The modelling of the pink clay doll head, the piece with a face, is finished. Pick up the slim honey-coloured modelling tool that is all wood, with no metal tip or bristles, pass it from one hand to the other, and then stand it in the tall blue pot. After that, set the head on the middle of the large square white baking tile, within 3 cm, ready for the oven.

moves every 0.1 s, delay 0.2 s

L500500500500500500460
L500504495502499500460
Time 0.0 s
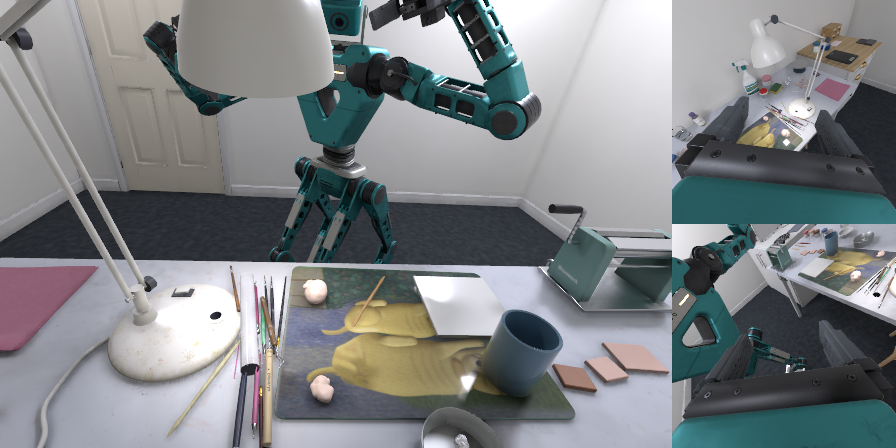C529 R436519458586542472459526413094e390539533 L524478399443536426431527567094e597516423

L499511487504498501460
L498519476508497501460
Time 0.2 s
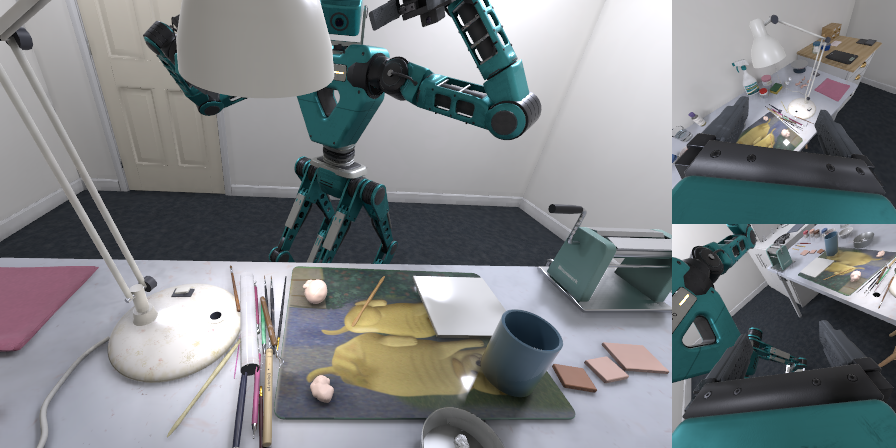C529 R436519458586542472459526413094e390539533 L523480398443537426430526567084e597517423

L497527466511496502466
L497534463513495502500
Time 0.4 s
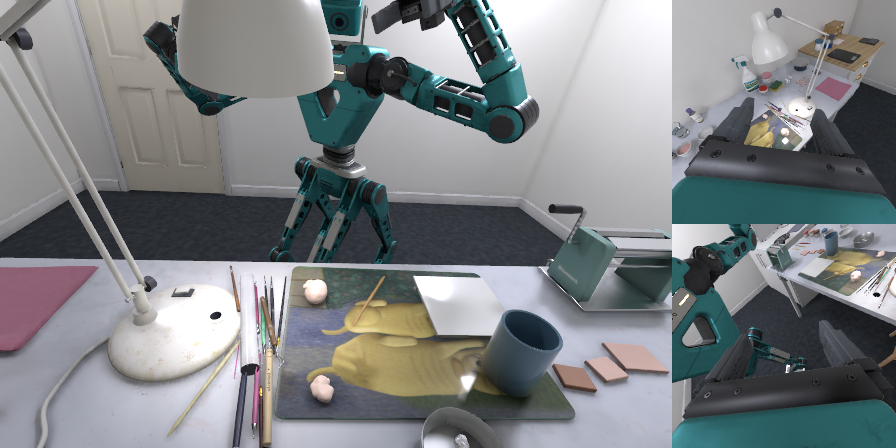C529 R436519458586542472459526413094e390539533 L523484391445542428428520566066e597520423

L498539463513495501500
L499542466512495500500
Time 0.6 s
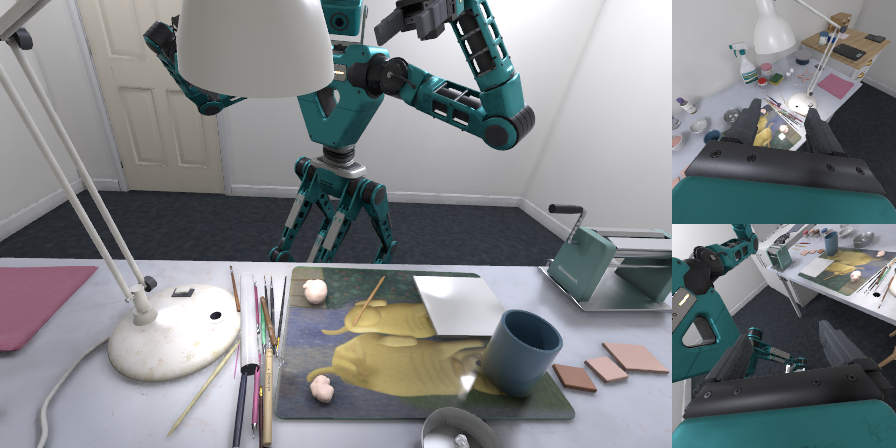C529 R436519458586542472459526413094e390539533 L523491385446546430426514566053e596524423

L499545468512494499500
L500547472511494498500
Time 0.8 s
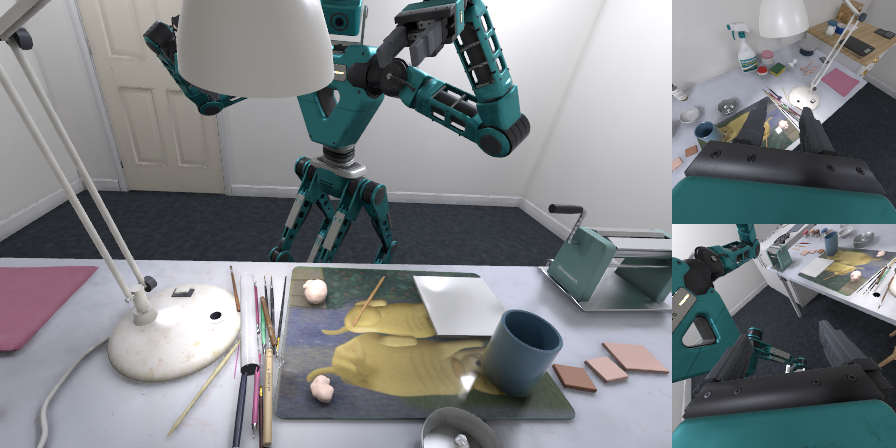C529 R436519458586542472459526413094e390539533 L522500377449553432424508564046e595529424

L501549475510494498500
L501551479510495497500
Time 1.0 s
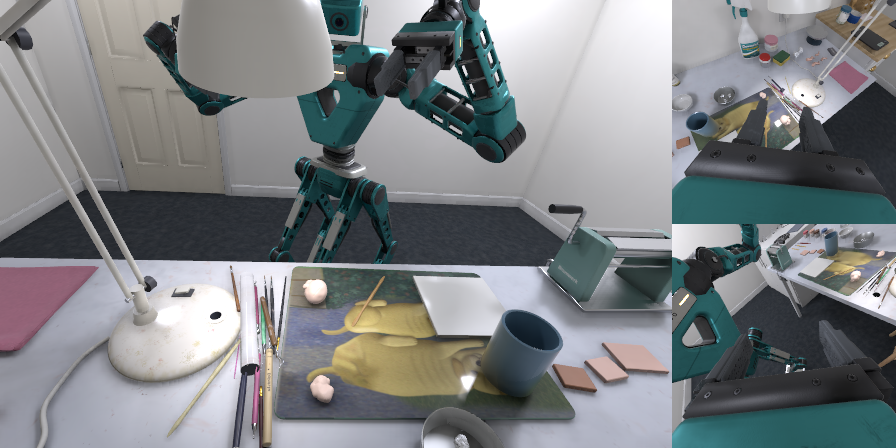C529 R436519458586542472459526413094e390539533 L523513369453561436420502560046e595532426

L501552483510495496500e502507506
L502553486509495496500e503507507
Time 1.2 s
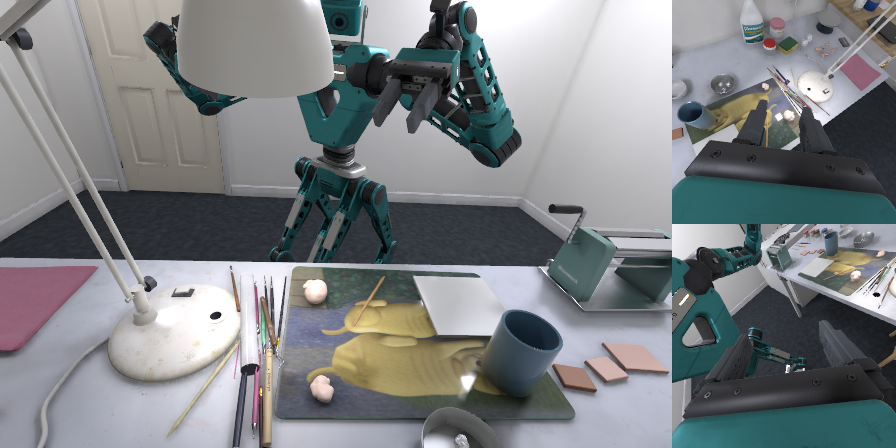C529 R436519458586542472459526413094e390539533 L523522366456565438418500558046e595535427

L503553489509496495500
L504554493509496495500
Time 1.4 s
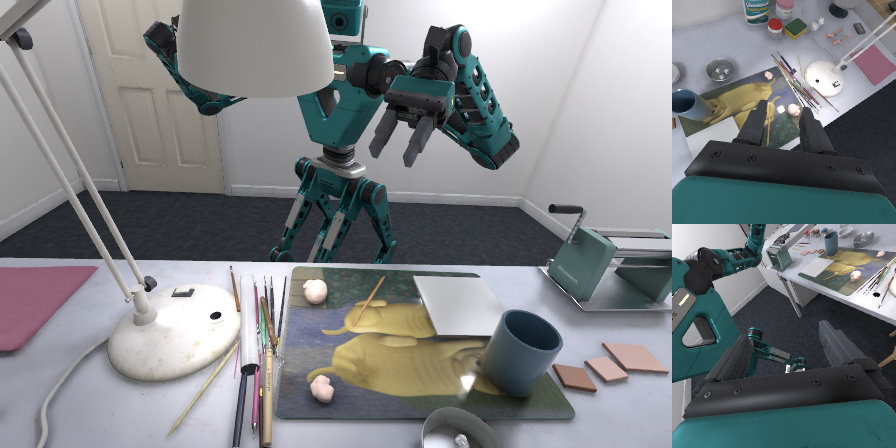C529 R436519458586542472459526413094e390539533 L523534363461571442416498555046e595536429

L504555496508496495500
L504554499508497494500
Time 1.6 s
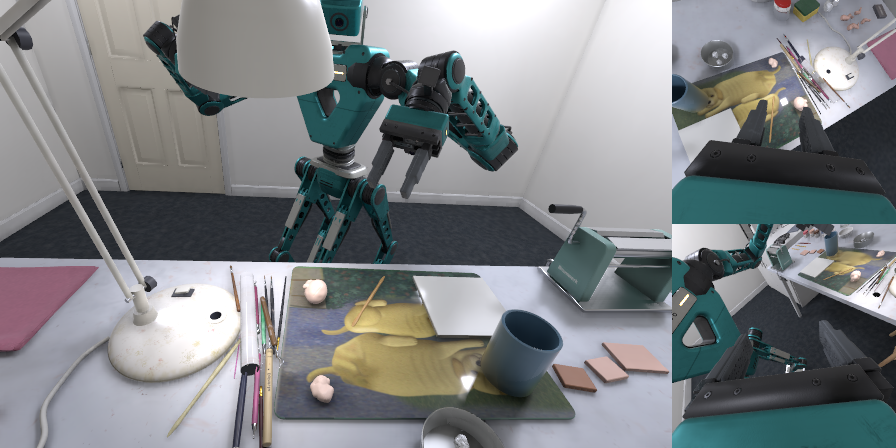C529 R436519458586542472459526413094e390539533 L524546361465577446415498552046e595538430

L504551500507498494500
L504543501506498495500
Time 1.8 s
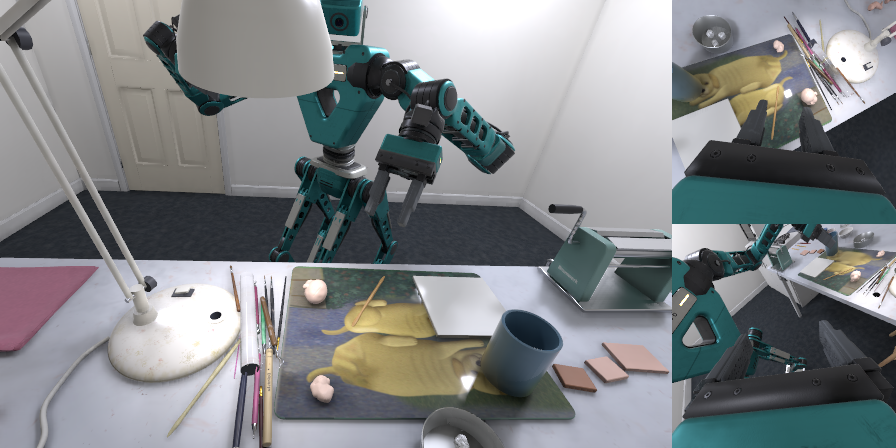C529 R436519458586542472459526413094e390539533 L525558360470581450413498550046e595540431

L503531501505498496500
L502518501
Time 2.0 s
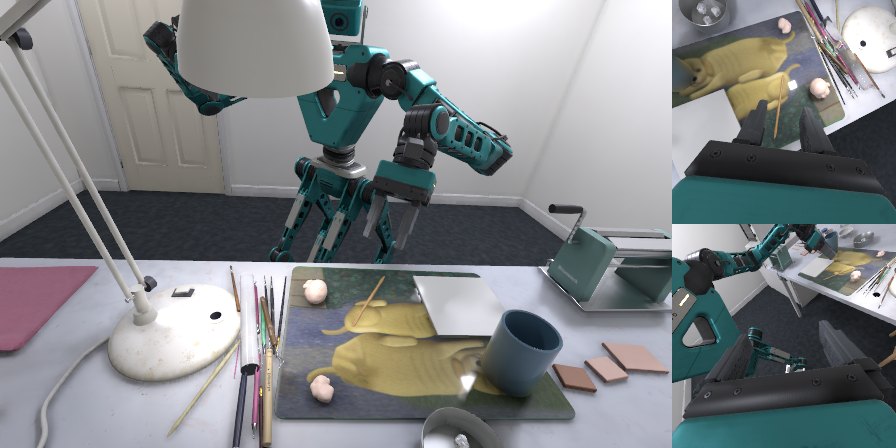C529 R436519458586542472459526413094e390539533 L526569361474585454412499548046e595541431

L501508500501500499500
hold
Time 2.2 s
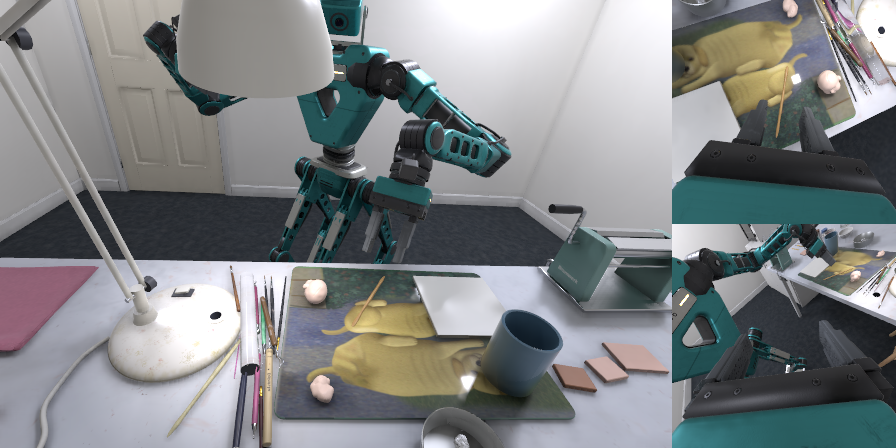C529 R436519458586542472459526413094e390539533 L526573361476586456412500547046e594542431

hold
hold
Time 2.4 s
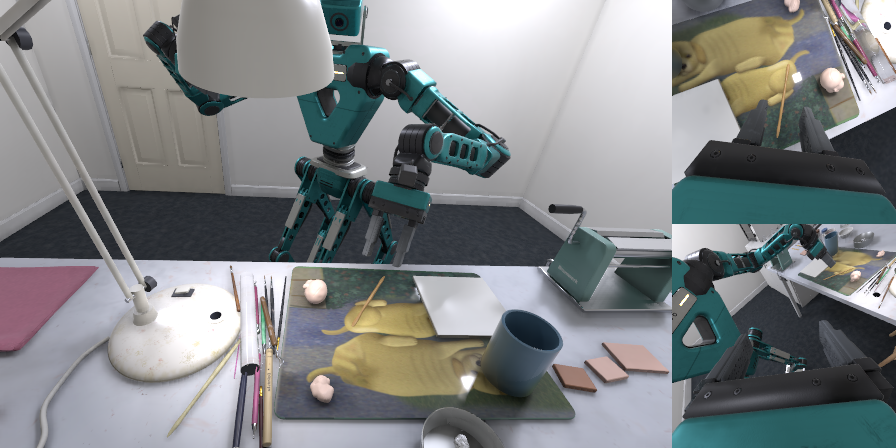C529 R436519458586542472459526413094e390539533 L526574361476587456412500548046e594542431

hold
L500507500501500499480
L499516500502499499500
L499525499503499499500
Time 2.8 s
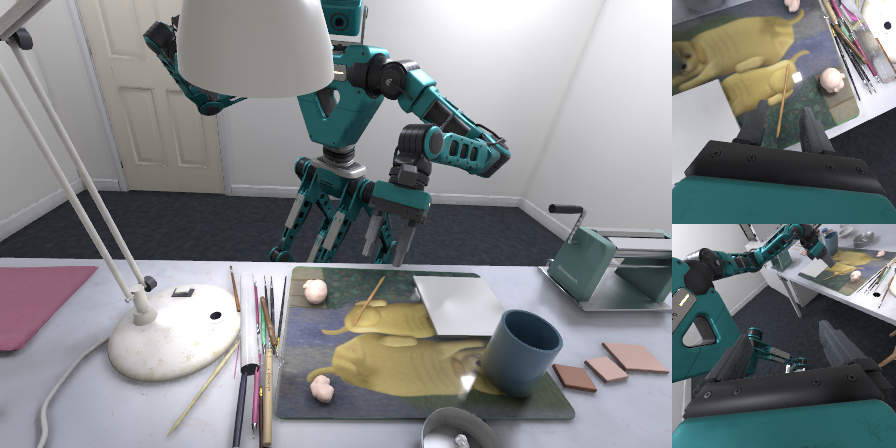C529 R436519458586542472459526413094e390539533 L526574361476587456412500548046e594542431

L500531499504500498500
L500528500503500498500
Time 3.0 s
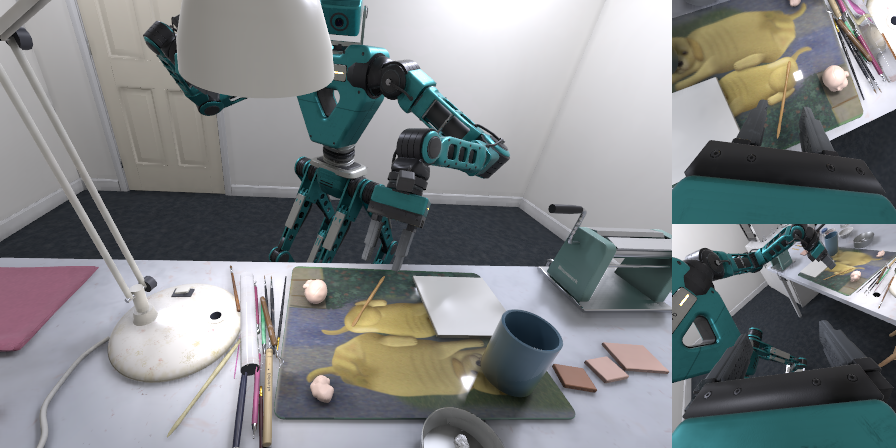C529 R436519458586542472459526413094e390539533 L526578361477588458412500547041e593543431

L499521500
L500515500
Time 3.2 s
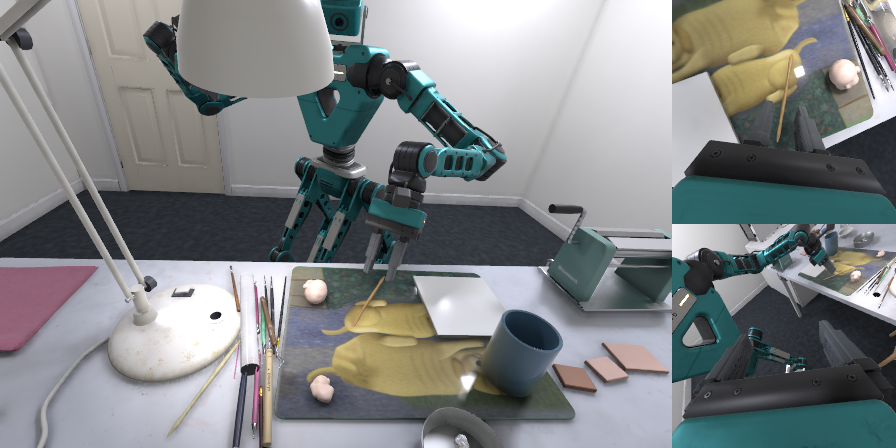C529 R436519458586542472459526413094e390539533 L526586360479589461412500547026e592545431

L500511500500500500480
L500506500
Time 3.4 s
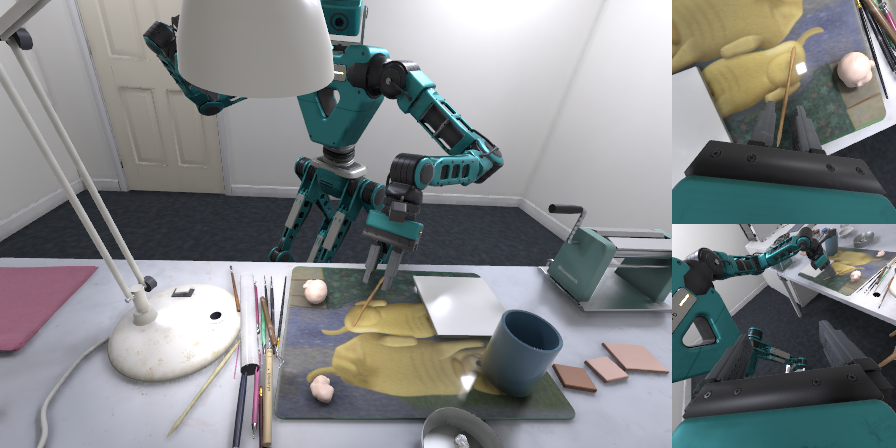C529 R436519458586542472459526413094e390539533 L526590360479590461412500547026e591546432

L500505501
hold
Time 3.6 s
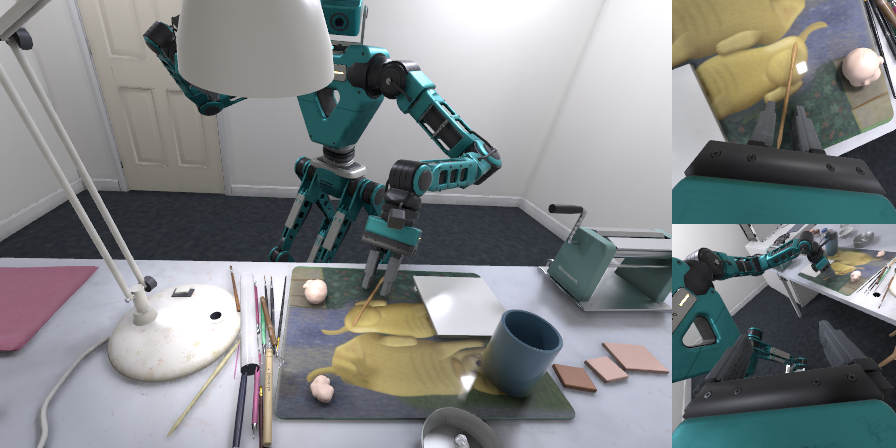C529 R436519458586542472459526413094e390539533 L526591360479590461412500547022e591547432

hold
hold
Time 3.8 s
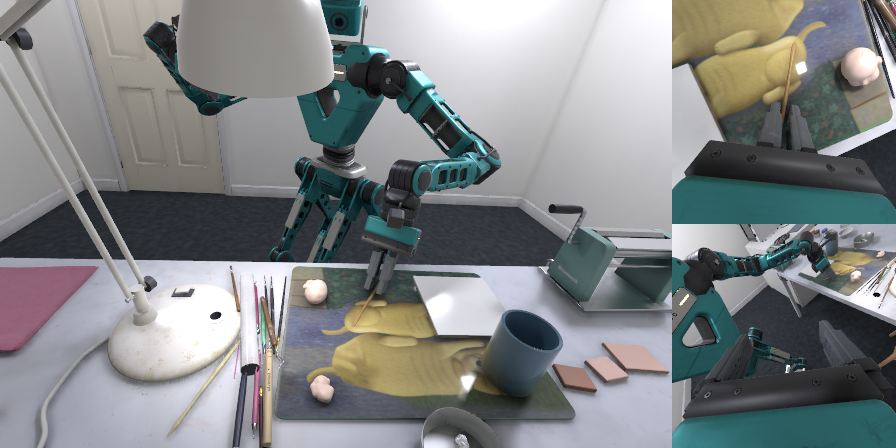C529 R436519458586542472459526413094e390539533 L526591360479589461412500547005e591547432

hold
hold
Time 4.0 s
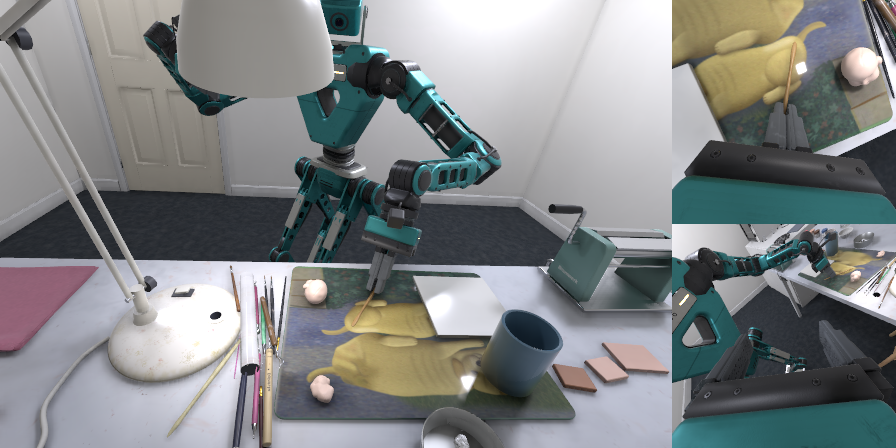C529 R436519458586542472459526413094e390539533 L526591360479589460412500547005e591547432

L501495500
L501484500501499499500
L496468500500497500500
